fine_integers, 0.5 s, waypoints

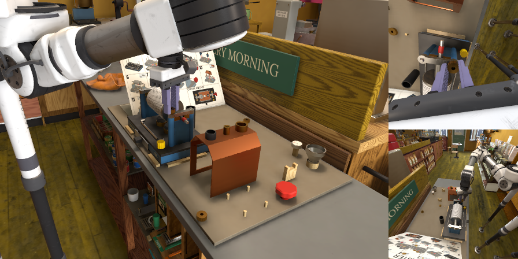R 516 144 175, 1 0 -100, -77 -64 0, 22. Base. Camera 395 -601 494, 22 86 -46, 97 -24 2
51590,14391,17462,-28453,13314,-112,2210,0,0,0

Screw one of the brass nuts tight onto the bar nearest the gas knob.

51452,14433,17454,-27571,15020,-85,3410,-7,1,1
